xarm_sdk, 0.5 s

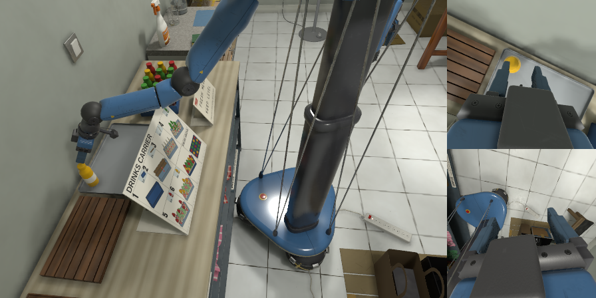R 321 -495 975, 0 0 -100, 0 -100 0, 94. L 76 890 961, 6 54 -84, 99 -11 1, 44. Base. Camera -736 491 1761, 64 -11 -76, -25 -96 -7
right.set_servo_cartesian([320.6, -494.7, 974.6, 180.0, 0.1, 0.0])
right.set_gripper_position(850)
left.set_servo_cartesian([76.4, 889.8, 960.5, 179.7, -32.9, 83.8])
left.set_gripper_position(400)
base.move(0.0, 0.0, 0.0)

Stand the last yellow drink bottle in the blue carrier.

right.set_servo_cartesian([320.7, -494.9, 974.5, 180.0, 0.1, 0.0])
left.set_servo_cartesian([59.5, 904.3, 957.2, 179.7, -33.1, 84.0])
base.move(-0.1, 0.1, 0.0)
